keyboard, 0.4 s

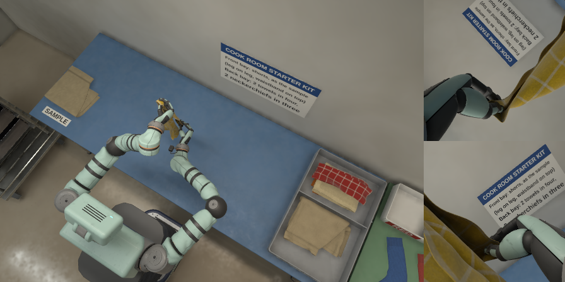R -180 1353 589, -47 5 88, 88 -7 48, 0, tips 14 36 104, 18 42 105, 3 37 105. L -228 1099 573, -35 12 93, -94 0 -35, 0, tips 13 -38 104, 19 -42 106, 4 -35 104. Base. Camera 1707, -2 94 34, 100 2 0

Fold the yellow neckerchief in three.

R> d20 r4 s20 k1 q10 l5 L> a1 f7 w1 k3 l1
